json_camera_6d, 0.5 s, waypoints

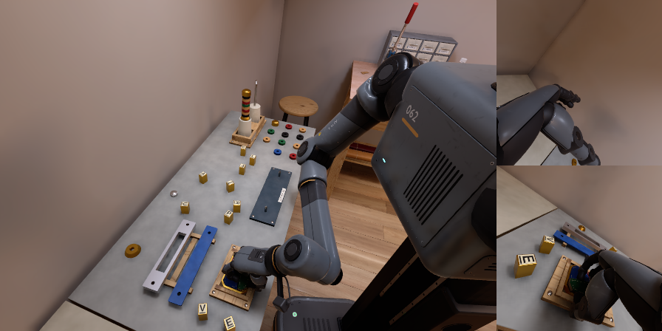R -13 295 638, -13 76 64, -87 -40 29, 11, tips 17 26 108, 25 63 109, 6 44 69, -13 41 62. L -122 156 162, -42 -48 77, 89 -40 24, 96, tips 17 13 122, 29 -106 123, 6 -107 125, -18 -107 121. Base. Camera 1519, 5 -76 -65
{"right": {"position": [-0.013, 0.295, 0.638], "rotation": [-0.474, 0.518, -0.712, -0.871, -0.395, 0.292], "gripper": 0.011, "thumb": [0.017, 0.026, 0.108], "index": [0.025, 0.063, 0.109], "middle": [0.006, 0.044, 0.069], "ring": [-0.013, 0.041, 0.062]}, "left": {"position": [-0.122, 0.156, 0.162], "rotation": [-0.195, -0.785, -0.588, 0.887, -0.397, 0.237], "gripper": 0.096, "thumb": [0.017, 0.013, 0.122], "index": [0.029, -0.106, 0.123], "middle": [0.006, -0.107, 0.125], "ring": [-0.018, -0.107, 0.121]}, "base": [0.000, 0.000, 0.000]}

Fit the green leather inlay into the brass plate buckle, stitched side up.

{"right": {"position": [-0.013, 0.296, 0.637], "rotation": [-0.467, 0.522, -0.714, -0.875, -0.389, 0.287], "gripper": 0.017, "thumb": [0.017, 0.023, 0.108], "index": [0.026, 0.069, 0.109], "middle": [0.006, 0.044, 0.070], "ring": [-0.013, 0.041, 0.062]}, "left": {"position": [-0.122, 0.156, 0.163], "rotation": [-0.195, -0.785, -0.588, 0.887, -0.397, 0.237], "gripper": 0.096, "thumb": [0.017, 0.013, 0.122], "index": [0.029, -0.106, 0.124], "middle": [0.006, -0.107, 0.125], "ring": [-0.018, -0.107, 0.121]}, "base": [0.000, 0.000, -0.001]}
